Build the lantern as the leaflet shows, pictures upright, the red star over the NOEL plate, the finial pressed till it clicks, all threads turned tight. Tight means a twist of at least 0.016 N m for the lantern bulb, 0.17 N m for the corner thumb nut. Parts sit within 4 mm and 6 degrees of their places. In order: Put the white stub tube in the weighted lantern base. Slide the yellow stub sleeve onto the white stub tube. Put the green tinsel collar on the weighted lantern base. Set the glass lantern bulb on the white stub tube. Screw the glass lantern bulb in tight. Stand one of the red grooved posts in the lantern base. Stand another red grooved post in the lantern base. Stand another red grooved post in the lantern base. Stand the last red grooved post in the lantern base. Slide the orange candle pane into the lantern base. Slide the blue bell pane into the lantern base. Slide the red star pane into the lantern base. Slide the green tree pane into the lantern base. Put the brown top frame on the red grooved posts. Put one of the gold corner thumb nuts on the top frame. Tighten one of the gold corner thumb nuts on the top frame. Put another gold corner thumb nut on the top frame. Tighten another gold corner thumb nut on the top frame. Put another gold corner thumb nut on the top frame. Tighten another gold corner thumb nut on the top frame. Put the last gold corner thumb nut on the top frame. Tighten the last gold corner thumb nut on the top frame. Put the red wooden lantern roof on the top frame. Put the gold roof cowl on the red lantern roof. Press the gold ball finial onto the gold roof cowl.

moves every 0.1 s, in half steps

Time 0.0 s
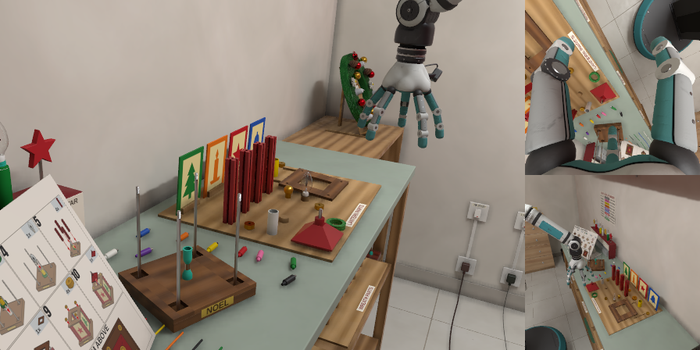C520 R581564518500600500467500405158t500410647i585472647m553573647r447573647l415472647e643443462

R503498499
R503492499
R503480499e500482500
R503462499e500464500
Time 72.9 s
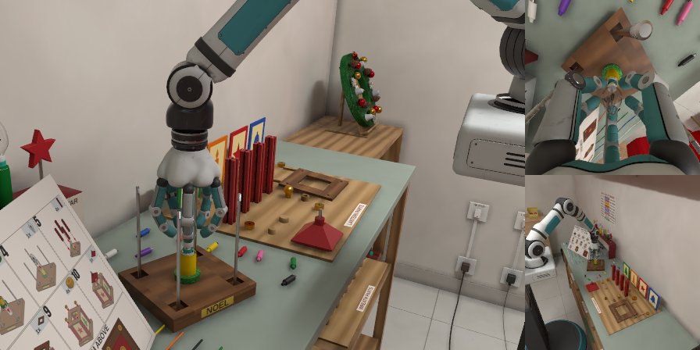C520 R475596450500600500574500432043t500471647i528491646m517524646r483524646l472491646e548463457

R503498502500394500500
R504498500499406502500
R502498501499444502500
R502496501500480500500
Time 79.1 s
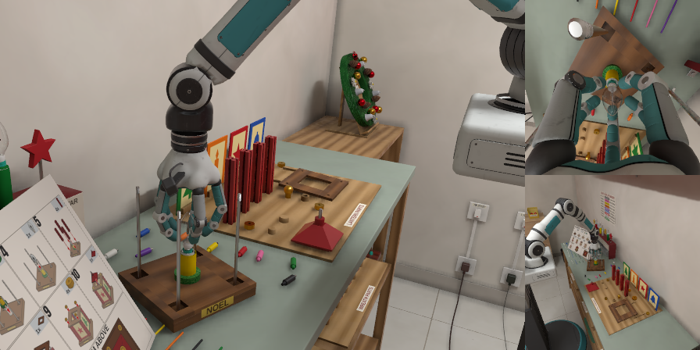C520 R475597450500600501446500584042t500471647i527491646m517524646r483523646l473491646e548463457

R504498500500396500500
R502498501500394500500
R502498501500394500500
R503498502500396500500
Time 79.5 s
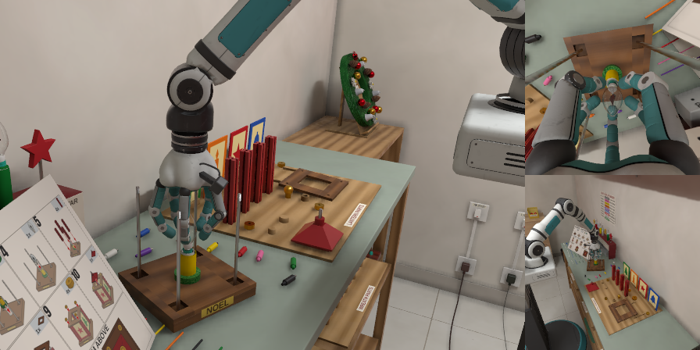C520 R475597450500600500403500522042t500471647i527491646m517524646r483523646l473491646e548463457

R503496502500396500500
R502496501500394500500
R502498501500394500500
R503498499500396500500
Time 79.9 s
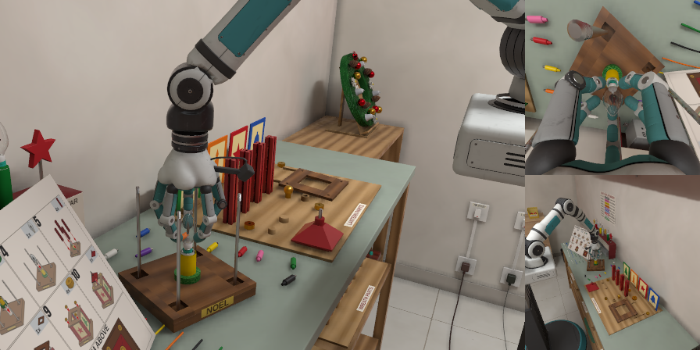C520 R475597450500600500415500447042t500471647i527491646m517524646r483523646l473491646e548463457

R504498500500396500500
R503498502500396500500
R502498501500396500500
R502498501502394501500
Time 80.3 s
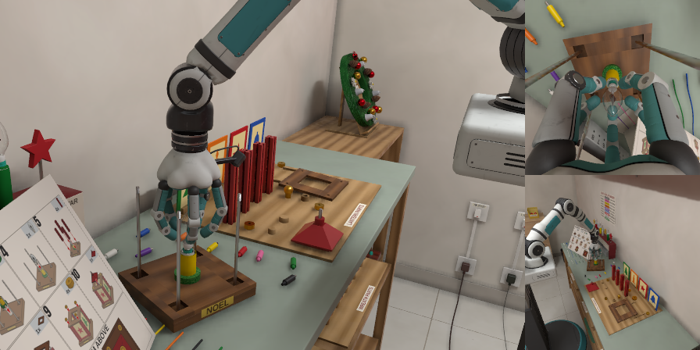C520 R475597450500600500476500403042t500471647i527491646m517524646r483523646l473491646e548463458

R503496499502394501500
R503496499500396500500
R502498501500396500500
R503498502500394500500
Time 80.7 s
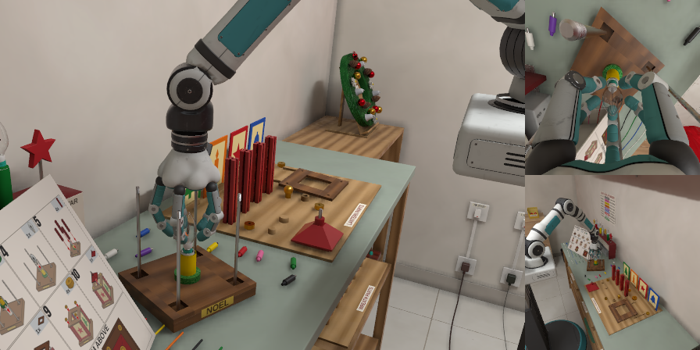C520 R475597450500600500551500414042t500471647i527491646m517524646r483523646l473491646e548463457

R503498502500394500500
R503496502500396500500
R502498501500396500500
R502498501500404500500
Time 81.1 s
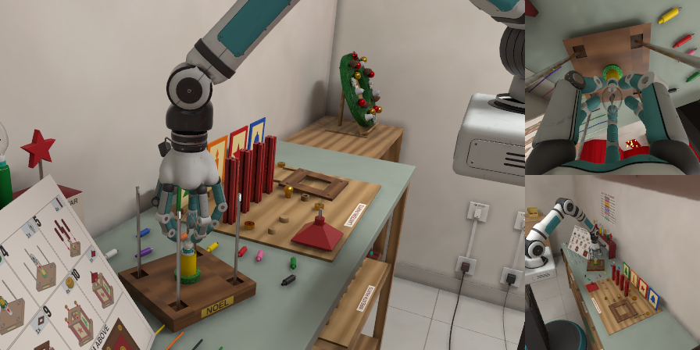C520 R475597450500600500597500474042t500471647i527491646m517524646r483523646l473491646e548463457

R503498499500442500500
hold
hold
R503498502i501500500m501501500
Rt500504500i498501500m499498500r502497500l503501500
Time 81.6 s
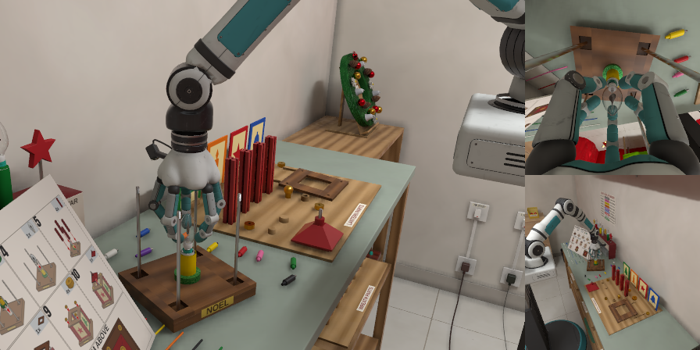C520 R475597450500600500600500490042t500471647i527491646m517524646r483523646l473491646e548463457

Rt500507500i494502500m497495500r504495500l506502500
Rt500505500i491503500m494492500r506492500l509503500
R502498501499504502500t500505500i496501500m498497500r503496500l504502500
R502498501499522502500t500505500i496501500m497496500r503496500l504502500
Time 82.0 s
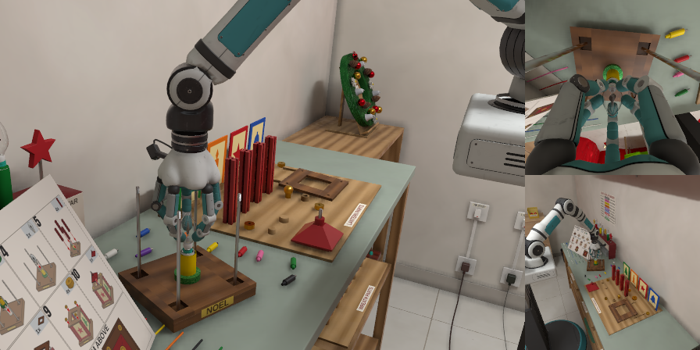C520 R475597450500600500599500487030t500477647i522493646m513518646r487518647l479493647e548463457

R503498502500542500500t500501499i498501499m499499499r501498499l502501499
R503500502500570500500t500504498i493502497m496495497r504493496l507502497
R503500502500594500500t500507496i489504495m494491495r507489493l512503494
R502500501500606500500t500508496i489504494m494491495r508489493l512503494
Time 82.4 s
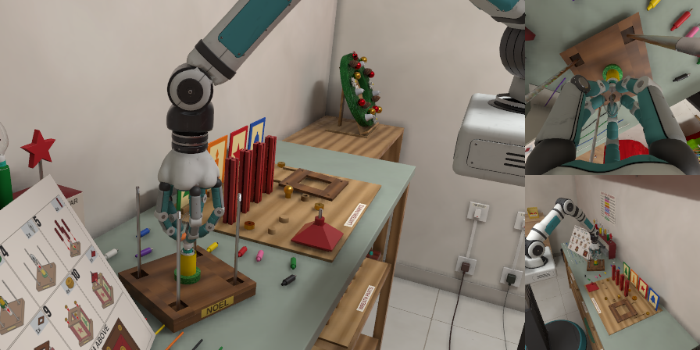C520 R475597450500600500577500436027t500478646i520494646m512517646r487517646l480493646e548463457

R502498501500608500500
R503498502500608500500i490503495l511504494
R503498502500606500500
R503498502500606500500
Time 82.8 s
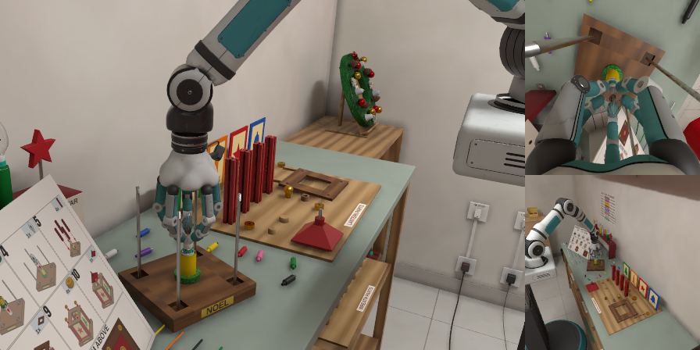C520 R475597450500600500508500400026t500479646i520494646m512517646r488517646l480494646e548463457

R503498502500608500500
R503498502500608500500
R503498502500608500500
R503498502500608500500
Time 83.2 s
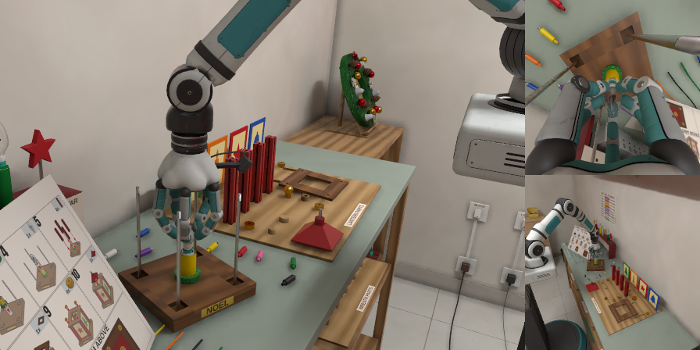C520 R475598450500600500434500425026t500479646i520494646m512517646r488517646l480494646e548463457

R503496502500608500500
R503496502500606500500
R503498502499606502500
R503496502499608502500
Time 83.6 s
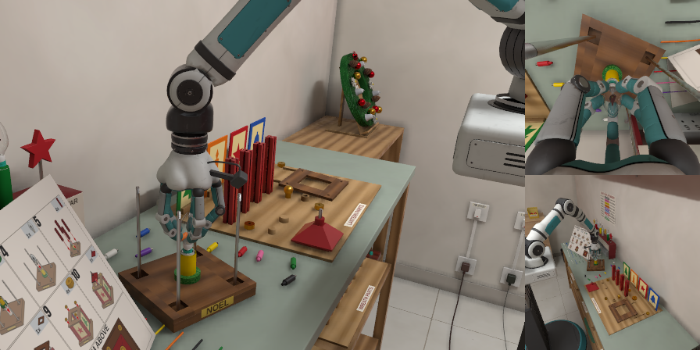C520 R475598450499600500400499494026t500479646i520494646m513517646r488517646l480494646e548463457

R503496502500608500500
R503498502500608500500
R504496500500608500500i489502495m493493495r506489494l511503495
R504496500500608500500
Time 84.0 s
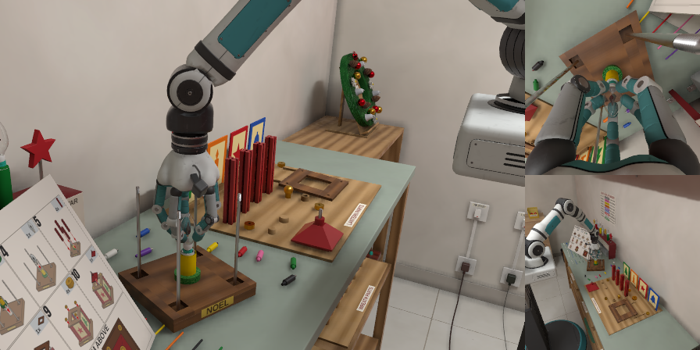C520 R475598450500600500426500568026t500479646i520494646m513517646r488517646l480494646e548463457

R503496502500606500500
R503496502499606502500
R503496502499608502500
R504496500500608500500
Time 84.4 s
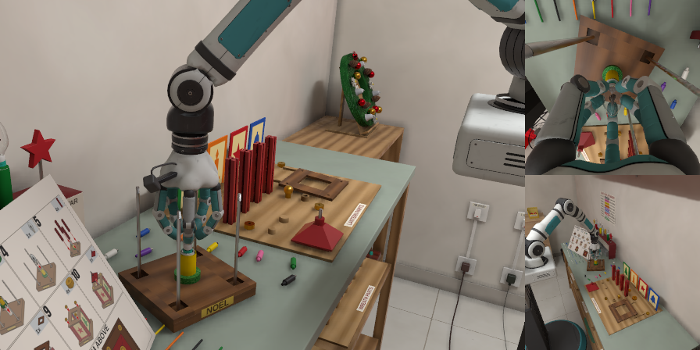C520 R475598450500600500487500599026t500478646i520493646m512517645r488517646l480493646e548463457

R503496499500608500500
R503496499500608500500
R502496501499608502500
R502496501499608502500
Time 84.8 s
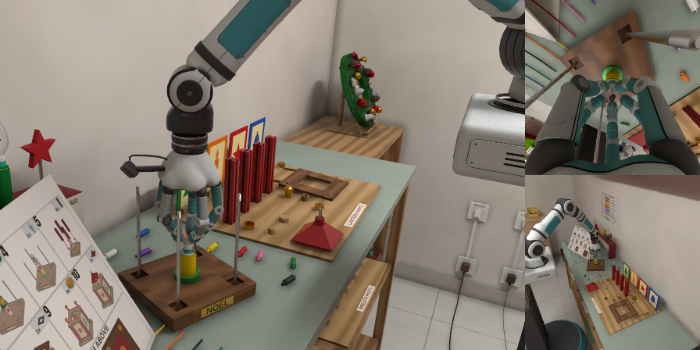C520 R475598450500600500569500572026t500478646i520493646m512517645r488517646l480493646e548463457

R502496501500606500500
R502496501500586500500
R502496501500546500500
hold
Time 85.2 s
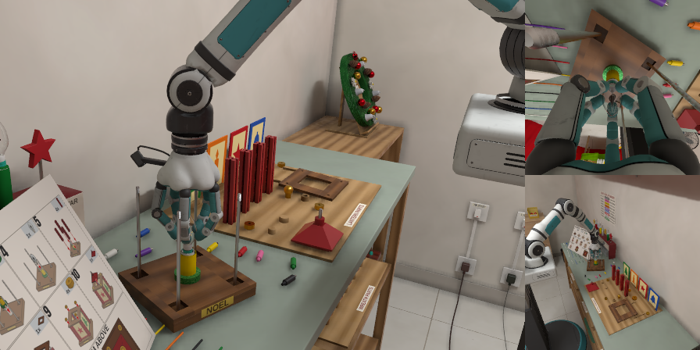C520 R475598450500600500595500530026t500478646i520493646m512517645r488517646l480493646e548464457

hold
Rt500506498i491502496m495495497r506492496l509503496
Rt500502499i497501499m498498499r502497499l503501499
Rt500499500i501500500m501500500r500500499l499500500
R503496502500498500500r500500499
Rt500499500m500501500r500500499
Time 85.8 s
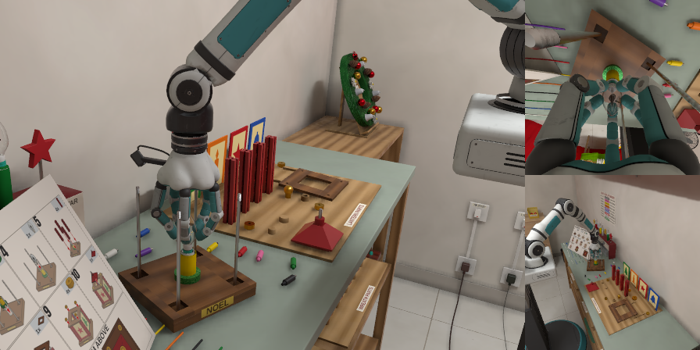C520 R475598450500600500595500531030t500477646i522493646m513518646r487518646l478493647e548464457

R502498501500498500500i501499500m500501500r500501500l500500499
R503498499500494500500t500497500i502499500m501502500r499502500l498499500
R504498500500482500500t500495500i505498500m503504500r496505500l494498500
R503496502500448500500i505498500m504505500r496505500l494498500
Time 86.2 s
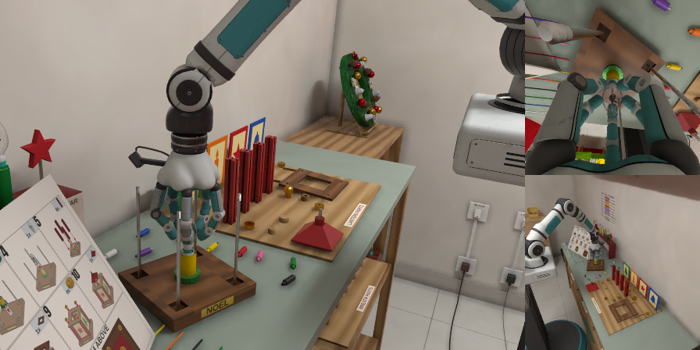C520 R475598450500600500591500541036t500473647i524492646m514521646r485521646l475492646e548464457

R502496501500412500500t500497500
R502498501500396500500r499502500
R504498500500392500500t500499500i501500500
R503498502499392502500i501500500
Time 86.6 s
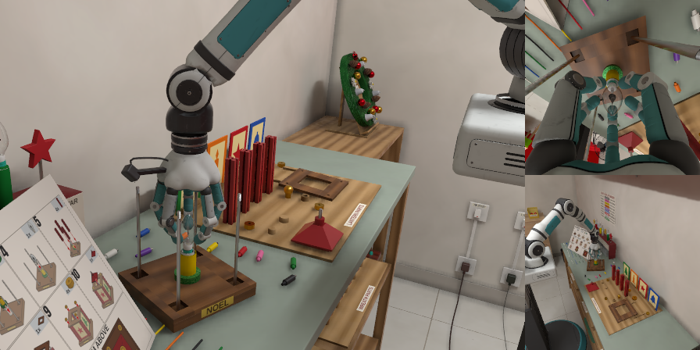C520 R475598450500600500537500593043t500471647i527491646m517524646r483524646l472491646e548464457

R502496501499392502500
R502498501500392500500
R503498499500392500500
R504498500500392500500
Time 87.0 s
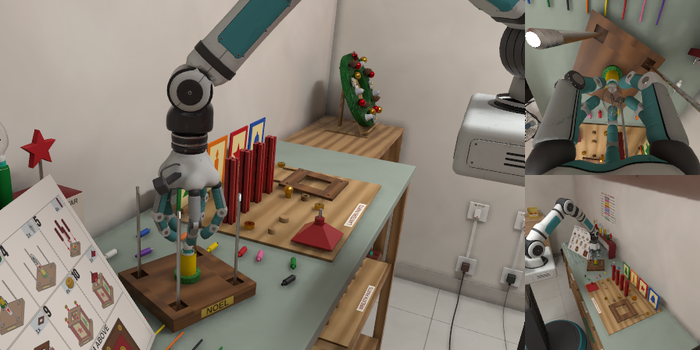C520 R475598450500600500469500595043t500471647i528491646m517524646r483524646l472491646e548463457

R503496502500392500500
R503496502500392500500
R502498501500392500500
R502498501500392500500
